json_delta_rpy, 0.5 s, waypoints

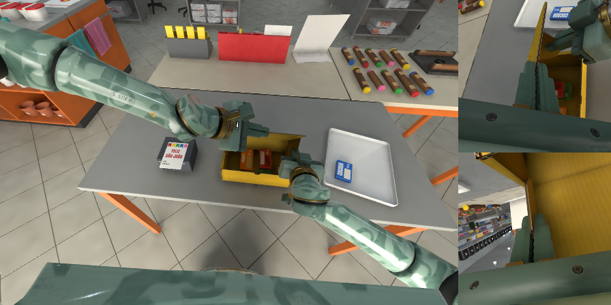R 482 -186 140, 92 -9 -38, 11 99 3, 2. L 453 -66 258, 35 -79 -51, -79 5 -61, 2. Base. Camera 125 4 607, 59 3 -81, 6 -100 0

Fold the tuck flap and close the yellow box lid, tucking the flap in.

{"right": {"position": {"x": -24.0, "y": 0.9, "z": 24.4}, "rotation": {"roll": -0.2, "pitch": -0.2, "yaw": -0.2}, "grip": 0.18}, "left": {"position": {"x": -1.7, "y": 0.2, "z": -2.1}, "rotation": {"roll": 0.1, "pitch": 0.7, "yaw": 0.0}, "grip": 0.00}, "base": {"forward": 0.2, "left": -0.1, "turn_left": 0.0}}
